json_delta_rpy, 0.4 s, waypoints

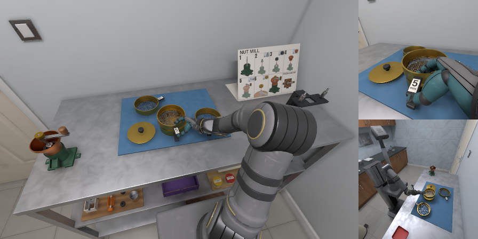R 477 45 85, 4 74 -67, 100 1 7, 44, tips 7 11 104, 16 68 105, 3 69 105. Base. Head -13 46. Camera 18 140 648, 67 -16 -73, -23 -97 0

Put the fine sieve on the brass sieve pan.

{"arm": {"position": {"x": 0.7, "y": 0.0, "z": -9.9}, "rotation": {"roll": 0.1, "pitch": -0.4, "yaw": 0.0}, "grip": 0.37, "thumb": {"thumb_x": 8.0, "thumb_y": 42.8, "thumb_z": -16.0}, "index": {"index_x": 1.7, "index_y": -28.4, "index_z": -7.8}, "middle": {"middle_x": 0.5, "middle_y": -18.1, "middle_z": -5.3}}, "base": {"forward": 0.2, "left": 0.1, "turn_left": 0.0}, "head": {"pan": 0.1, "tilt": -0.2}}
